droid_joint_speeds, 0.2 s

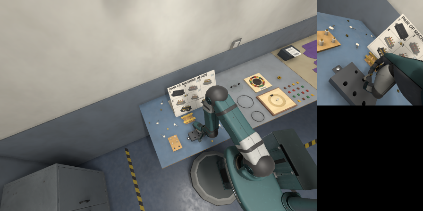R joints 68 60 137 -54 0, 210 -327 59, 0 0 -100, 37 -93 0, 0, tips 18 35 106, 20 55 108, 7 45 62. Torso joints 878. Base. Camera 409 46 1205, 6 -50 -87, -98 12 -13

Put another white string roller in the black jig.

[0.03, 0.07, -0.05, -0.02, 0.00, 1.00, 0.000, 0.000, 0.000, 0.000, 0.000, 0.000, 0.000, 0.000, 0.000, 0.000, 0.000, 0.000, 0.00]
